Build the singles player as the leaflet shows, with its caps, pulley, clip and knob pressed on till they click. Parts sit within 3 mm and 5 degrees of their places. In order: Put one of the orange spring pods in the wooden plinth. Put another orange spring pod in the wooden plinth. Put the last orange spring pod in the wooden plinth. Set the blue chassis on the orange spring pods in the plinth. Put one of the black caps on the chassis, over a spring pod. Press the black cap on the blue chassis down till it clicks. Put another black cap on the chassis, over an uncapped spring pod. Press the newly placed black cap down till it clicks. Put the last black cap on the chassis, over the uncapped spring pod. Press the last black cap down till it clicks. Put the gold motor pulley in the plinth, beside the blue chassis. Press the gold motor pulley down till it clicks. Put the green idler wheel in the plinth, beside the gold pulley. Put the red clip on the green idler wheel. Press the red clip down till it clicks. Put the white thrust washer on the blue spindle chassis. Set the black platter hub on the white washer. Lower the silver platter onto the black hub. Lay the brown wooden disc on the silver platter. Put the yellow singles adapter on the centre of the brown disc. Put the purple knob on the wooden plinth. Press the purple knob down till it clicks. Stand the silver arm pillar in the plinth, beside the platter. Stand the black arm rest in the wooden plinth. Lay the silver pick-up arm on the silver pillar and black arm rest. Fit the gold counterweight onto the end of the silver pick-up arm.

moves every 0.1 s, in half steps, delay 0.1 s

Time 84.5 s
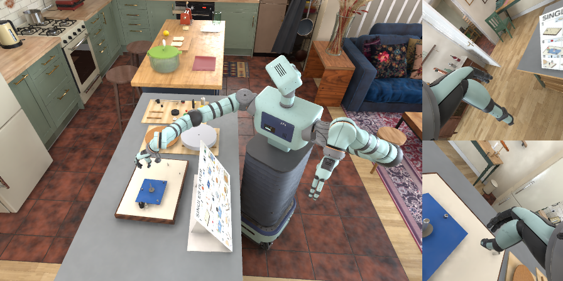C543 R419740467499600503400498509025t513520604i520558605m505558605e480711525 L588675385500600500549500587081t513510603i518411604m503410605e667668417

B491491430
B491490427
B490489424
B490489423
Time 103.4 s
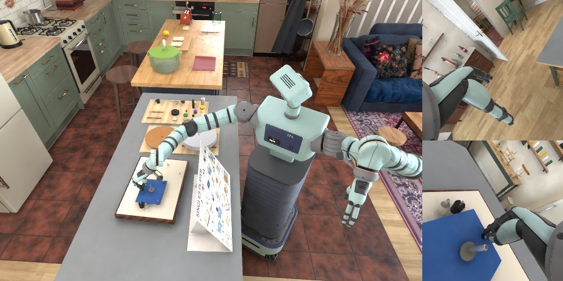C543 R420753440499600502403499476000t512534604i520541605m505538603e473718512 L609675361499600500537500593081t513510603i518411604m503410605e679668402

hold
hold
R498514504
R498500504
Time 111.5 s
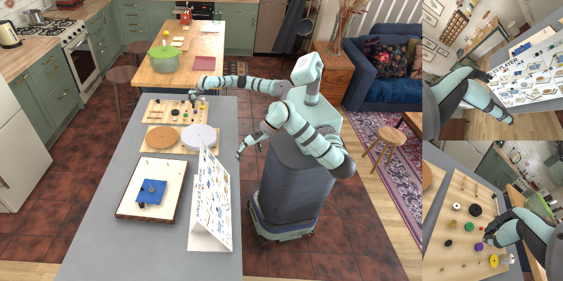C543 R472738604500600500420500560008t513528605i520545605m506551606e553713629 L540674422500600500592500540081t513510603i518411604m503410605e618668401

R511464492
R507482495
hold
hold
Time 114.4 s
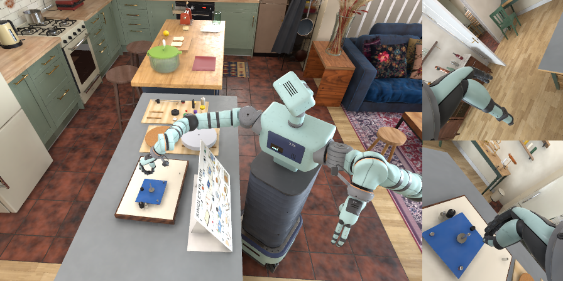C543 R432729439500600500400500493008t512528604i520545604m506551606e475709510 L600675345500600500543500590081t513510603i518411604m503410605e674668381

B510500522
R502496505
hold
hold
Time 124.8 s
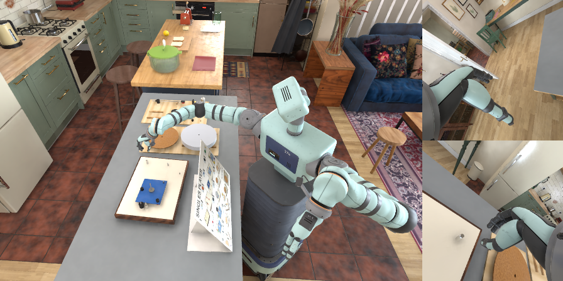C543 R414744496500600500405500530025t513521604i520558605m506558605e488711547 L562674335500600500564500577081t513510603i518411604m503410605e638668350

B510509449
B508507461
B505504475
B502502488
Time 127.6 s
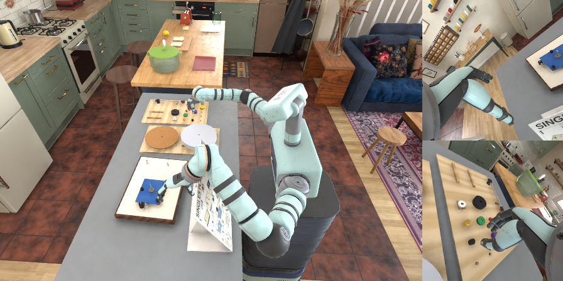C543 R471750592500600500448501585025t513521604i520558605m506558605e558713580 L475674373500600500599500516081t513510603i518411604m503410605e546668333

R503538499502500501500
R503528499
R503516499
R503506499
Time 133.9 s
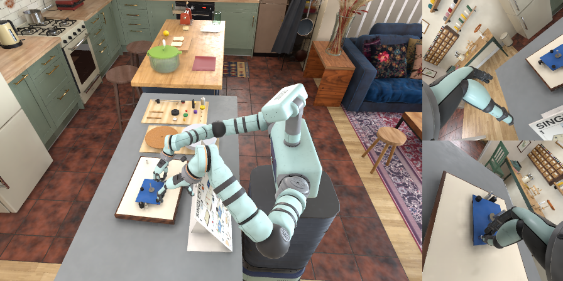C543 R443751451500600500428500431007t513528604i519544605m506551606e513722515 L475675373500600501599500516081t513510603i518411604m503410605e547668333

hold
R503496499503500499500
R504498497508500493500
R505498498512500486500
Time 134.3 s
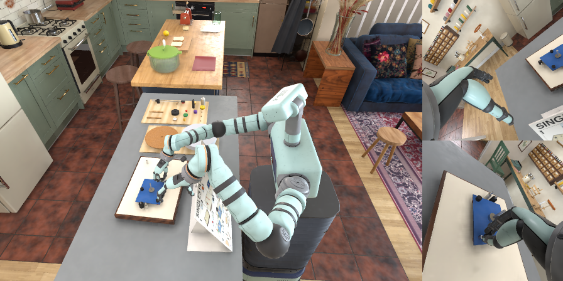C543 R443751450502600502428502431007t513528604i519544605m506551606e513721514 L475675373500600500599500516081t513510603i518411604m503410605e547668333

R506498497515500485500
R505498496513500489500
R503498499
R503500504
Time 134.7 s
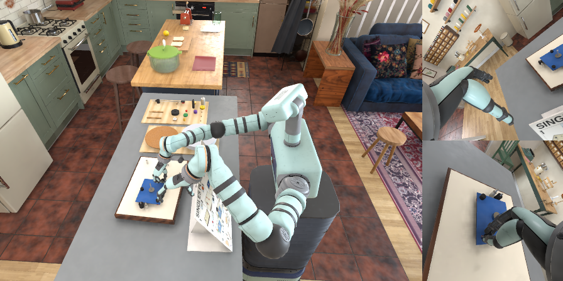C543 R444751449511599511429516432007t513528604i519544605m506551606e511716507 L475675373500600501599500516081t513510603i518411604m503410605e547668333

R504502505500502500500
R503504504
R504506502500500500500
R504506502t499503499m499495498
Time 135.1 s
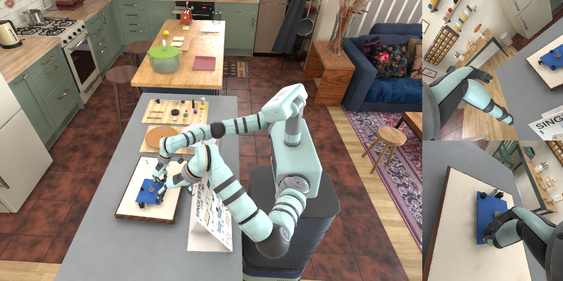C543 R444752450512599511428516432007t513528604i519544605m506551606e511716506 L475674373500600500599500516081t513510603i518411604m503410605e546668333

R504504502
hold
hold
hold
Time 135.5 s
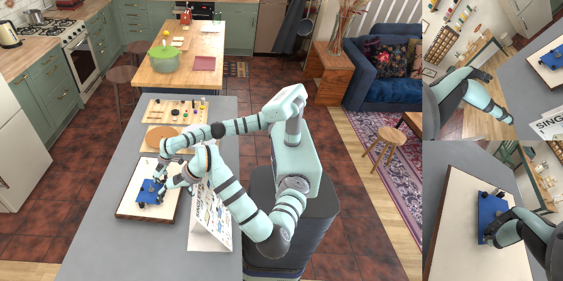C543 R444754450512599511428516432006t513528604i519543605m505550605e512717506 L476675373500600501599500516081t513510603i518411604m503410605e547668333

R503492504
R504486502502500501500
R504488500513500509500
R505492498525500518500
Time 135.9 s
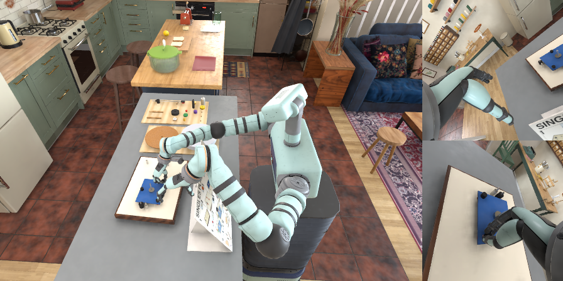C543 R444752450510599513428517432007t513528604i519543605m505550605e512716506 L475675373500600500599500516081t513510603i518411604m503410605e546668333

R508494498530500521500
R509496496532500522500
R506498497530500521500
R505498498528500520500
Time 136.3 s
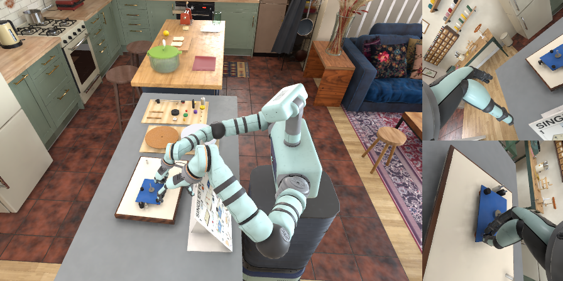C543 R444752450495594535425520437007t513528604i519543605m505550605e511715505 L476675373500600501599500516081t513510603i518411604m503410605e547668333

R505498498518500512500
hold
hold
hold
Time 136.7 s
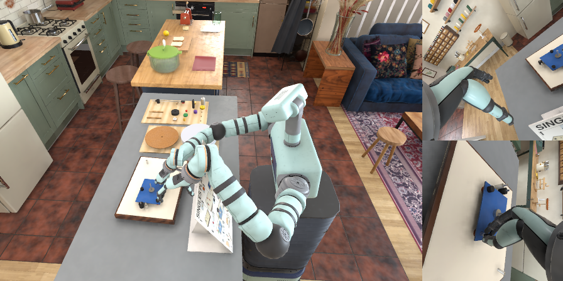C543 R444752449489588545424521439007t513528604i519543605m505550605e512715502 L475675373500600501599500516081t513510603i518411604m503410605e546668333

R504498500496500507500
R508498498493500517500
R507498499493500517500m500497499
R504500500
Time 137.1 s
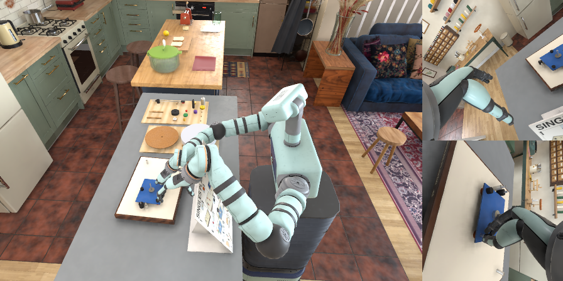C543 R445752449482589542423514438007t513528604i519543605m505550605e512717505 L475675373500600501599500516081t513510603i518411604m503410605e546668333

hold
R504502502
R504506502
R504508502
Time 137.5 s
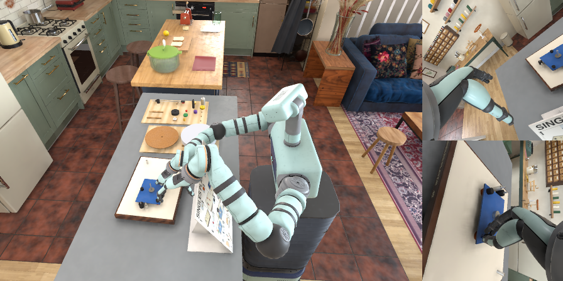C543 R445753448480589542422512438007t513528604i519543605m505550606e512718506 L475675373500600501599500516081t513510603i518411604m503410605e546668333

R503506504
R503502504
hold
R502498501
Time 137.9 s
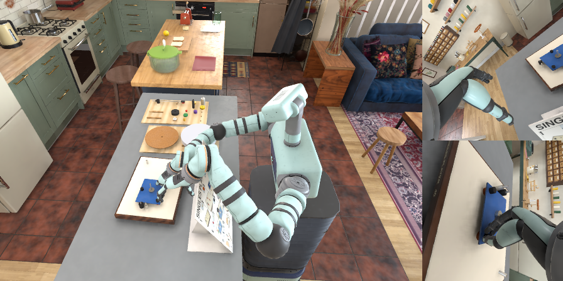C543 R445755449480589542422512438006t513528604i519543605m505550606e512719506 L475674373500600500599500516081t513510603i518411604m503410605e546668333

hold
hold
R504498502t499502499m500498499
Rt500501500m500499500
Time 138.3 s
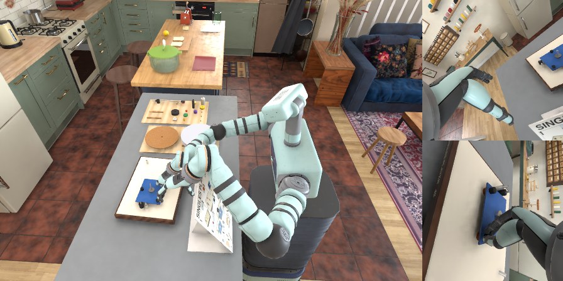C543 R445755448480589542422512438006t513528604i519543605m505550605e512719506 L475675373500600500599500516081t513510603i518411604m503410605e546668333

Rt500499500m500501500
Rt500499500i500502500m500502500
Rt500498500i500503500m500502500
Rt500497500i500504500m500503500
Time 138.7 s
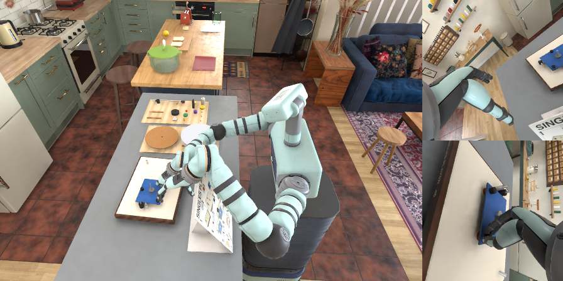C543 R445755448480589542422512438009t513526604i519543604m505551606e512719506 L475675373500600501599500516081t513510603i518411604m503410605e546668333

R502498501t500495500i501511501m500505500
Rt500497500i501514501
Rt500499500i501515501m500502500
Ri501514501
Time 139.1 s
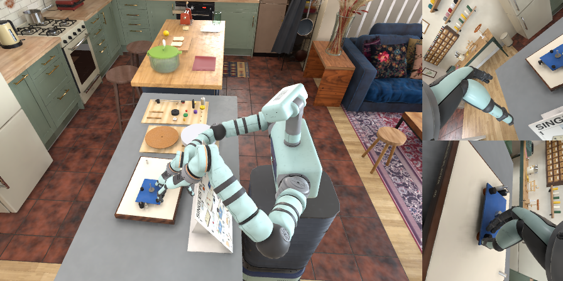C543 R445755448480589542422512438019t512522605i519551604m505556606e512719506 L476674373500600500599500516081t513510603i518411604m503410605e546668333

Ri501511502
Ri501509502
Ri502508502
Ri502507502
R500498504
R500484509i502506502
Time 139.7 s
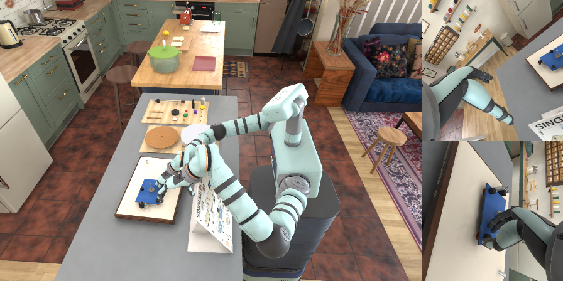C543 R445755448480589541422511438022t513522605i519558605m505556606e512719506 L476674373500600500599500516081t513510603i518411604m503410605e546668333

R499474511500500500500t500504500i501500501m500495500
R501476507t500505500i499492500m500494500
Rt500505500i499490499m500494500
R504496502t500505500i499491499m500494499
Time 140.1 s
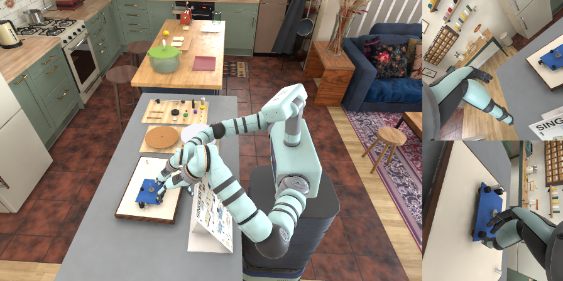C543 R444751450480589541422512438018t513525605i521559606m505553606e512717507 L475675373500600501599500516081t513510603i518411604m503410605e546668333

R504500502t500504500i500492499m500494499
R504502502t500504500i500494500m500495500
R501502503t500505500i500495500m500496500
R501504503t500505500i500494500m500496500
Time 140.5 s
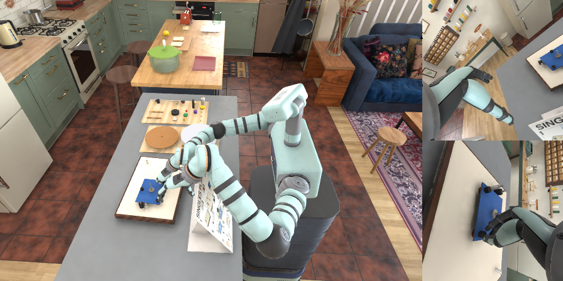C543 R445751450480589542422512438004t513530605i520548605m505546605e512717507 L475675373500600501599500516081t513510603i518411604m503410605e546668333

R504506502t500505500i500494500
R504508502t500503499i499498499
R503512504t501508497i499496498m500496498
R503516504i499497498
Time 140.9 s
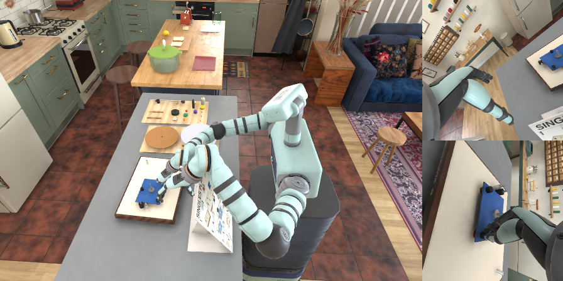C543 R445753449480589541422511438000t512534605i520543606m505542605e512718507 L476674373500600501599500516081t513510603i518411604m503410605e546668333

R500518504
Ri500500499
hold
R499514506498500499500
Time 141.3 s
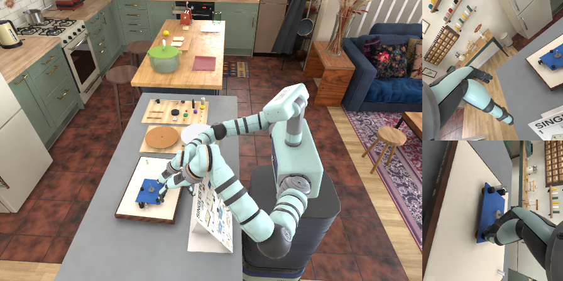C543 R445754449480589542422511438000t510533605i519539604m505540604e512719506 L476674373500600500599500516081t513510603i518411604m503410605e546668333

Rt503511496i500500499
Rt503512496i500500499m500498499
R498510508496500498500t504513496i500499499m500497499
R498500508491500495500
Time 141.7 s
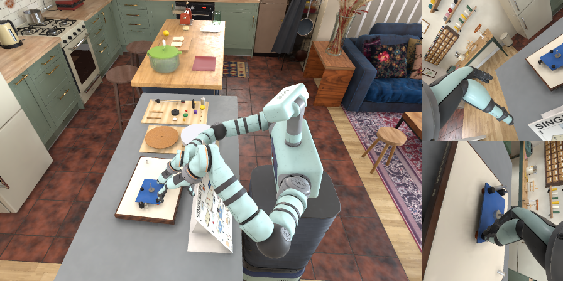C543 R445754449480589541422511438000t510533604i519538604m505540603e512719506 L476674373500600501599500516081t513510603i518411604m503410605e546668333

R497490510484500491500
R499480511474500489500
R497472514468500487500t502511496i500502500m499497498
R497468519466500486500t501503498i501505500m500503500
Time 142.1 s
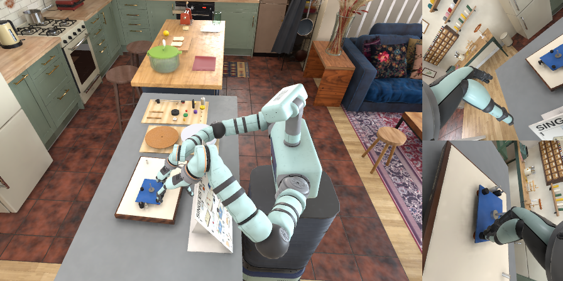C543 R444752450486595528423508436000t512535604i519538604m506541605e512719510 L475675373500600501599500516081t513510603i518411604m503410605e546668333

R496466525467500485500t501491500i501515501m500513501
R492470532469500486500t501484501i501517501m500516501
R492478541473502488500i500515501m500514501
R499488549485510494500t500491500e505502541
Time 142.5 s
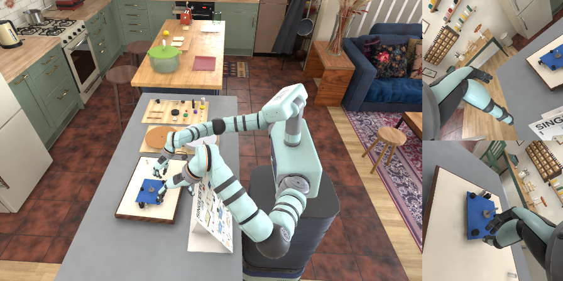C543 R443746455497600504423501436016t513525605i521554606m505554605e512719517 L476674373500600501599500516081t513510603i518411604m503410605e547668333

R506494556496516498500m500503500
R509498559500520500500
R511498565500522500500
R512498584498528499500
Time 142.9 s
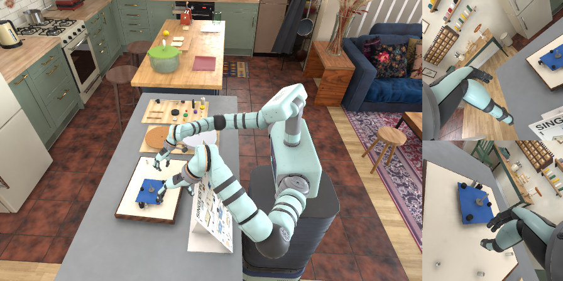C543 R443745467499600500416499446027t513520604i520559606m505559606e514720527 L475674373500600501599500516081t513510603i518411604m503410605e547668333

R512498600498534499500
R513500607501536498500
R514498610501536498500
R514498610500536500500
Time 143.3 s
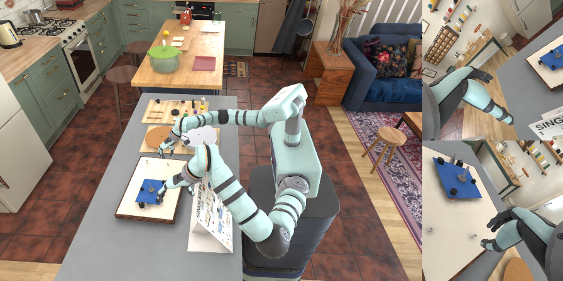C543 R446745489499600500405499469027t513519604i520559606m505559606e520721542 L475674373500600501599500516081t513510603i518411604m503410605e547668333

R515498608500536500500
R513498607501536498500
R513498607501536498500
R513498607500536500500
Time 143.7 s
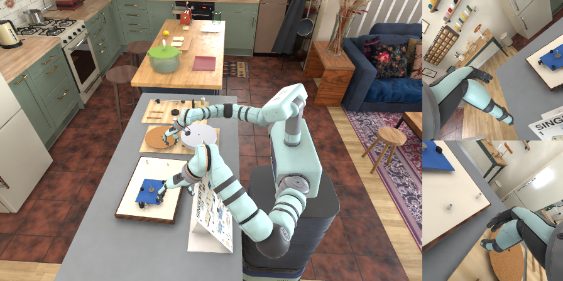C543 R448745513499600500400499496027t513519604i520559606m505559606e528720556 L476674373500600501599500516081t513510603i518411604m503410605e546668333

R513498607500538500500
R514498605501538498500
R516498606501536498500
R514498605500536500500
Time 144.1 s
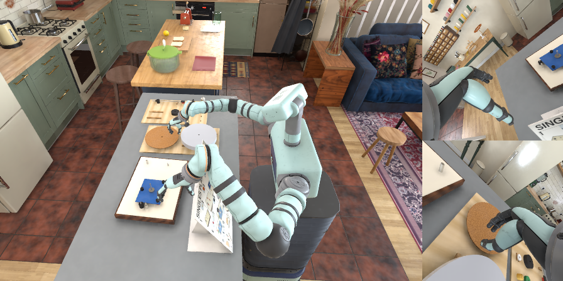C543 R451745536500600500403500525027t513519604i520559606m505559606e537718566 L475674373500600500599500516081t513510603i518411604m503410605e546668333

R513498607500536500500
R513498607500536500500
R514498605500536500500
R514498605503536499500
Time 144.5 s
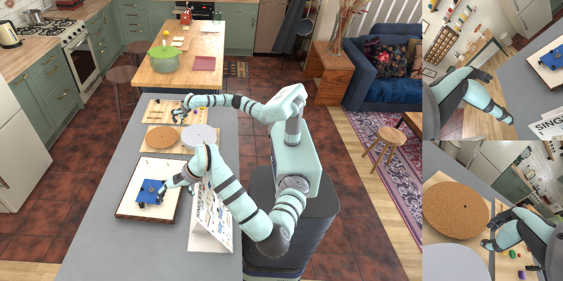C543 R453746560500600499414500551027t513519604i520559606m505559606e543715572 L475674373500600500599500516081t513510603i518411604m503410605e546668333

R514498605503536499500
R514502601500536500500
R512512593500534500500
R509530573502530501500
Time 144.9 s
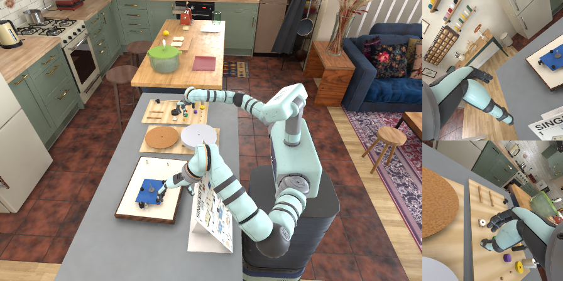C543 R456746581500600499429501570027t513519604i520559606m505559606e547713574 L475674373500600500599500516081t513510603i518411604m503410605e546668333

R507544551502526501500
R505546528502522501500
R504542509502516501500
R502532501502508501500
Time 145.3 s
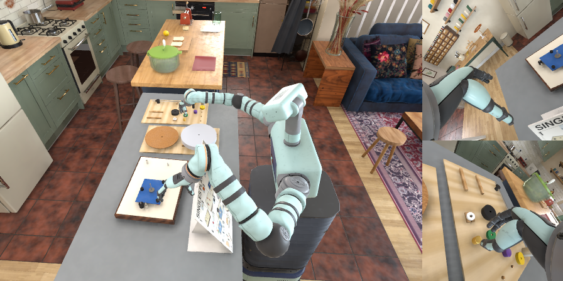C543 R457756594500600499446501584027t513519604i520559606m505559606e546716573 L475674373500600500599500516081t513510603i518411604m503410605e546668333

R501518498
R502506496
R502500496500500500500
hold
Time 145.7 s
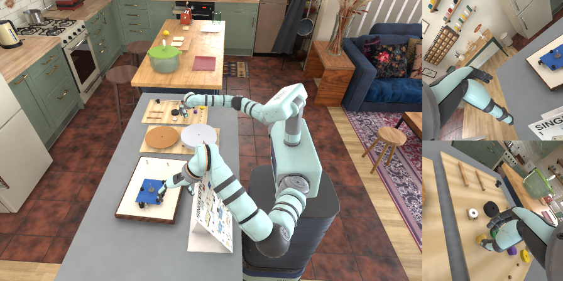C543 R457760594499600499448500585027t513519604i520559606m505559606e545718572 L475674373500600500599500516081t513510603i518411604m503410605e546668333

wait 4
R504496497
hold
hold
R504508497
R504520497501502498500
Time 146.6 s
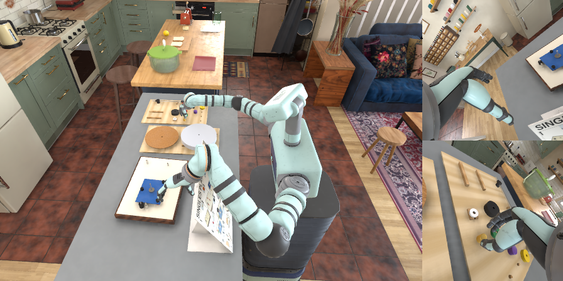C543 R457761593500600499448500585027t513519604i520559606m505559606e545718572 L475674373500600500599500516081t513510603i518411604m503410605e546668333

R504520497
R503514499502500501500t500503500i500495499m500497499
R503508499t500505500i500493499m500494499
Rm500495500
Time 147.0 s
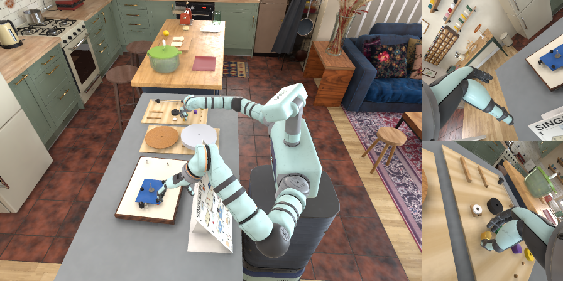C543 R457765593500600500448500586026t513520604i520558606m505558605e545720571 L475674373500600500599500516081t513510603i518411604m503410605e546668333

Rt500504500i500495500m500496500
Rt500504500i500496500m500496500
Ri500496500m500495500
Rt500499500i500495500m500495500
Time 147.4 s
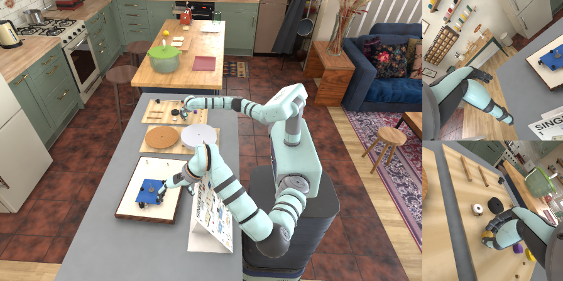C543 R457766593500600500448500586014t513525604i520551605m505552605e545721571 L475674373500600500599500516081t513510603i518411604m503410605e546668333

Rt500503499i499499499m500499499
Rt500505499
R503496499t500507499i499499500m500499499
R503490499
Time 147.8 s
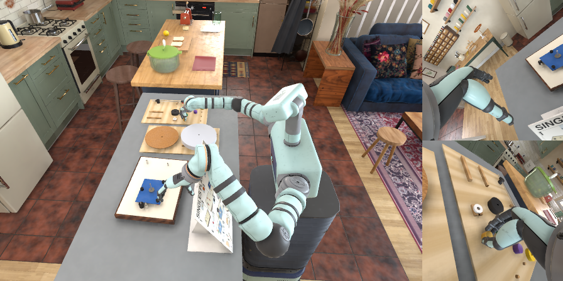C543 R457766593500600500448500586013t513525604i520549605m505551605e545721571 L475674373500600500599500516081t513510603i518411604m503410605e546668333

R503480499t500505499i500497500
R501468498t500504499i500497499m500497499
R502450496500494500500
R501436494500488500500
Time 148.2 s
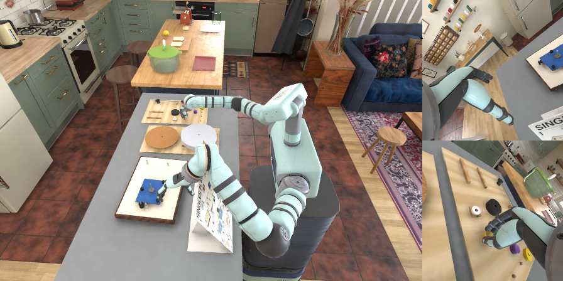C543 R457762593500600500448500585012t513526605i520549606m506552605e545719572 L475674373500600500599500516081t513510603i518411604m503410605e546668333

R496436482500486500500
R490444472500486500500
R488464471500490500500
R491484475498494499500
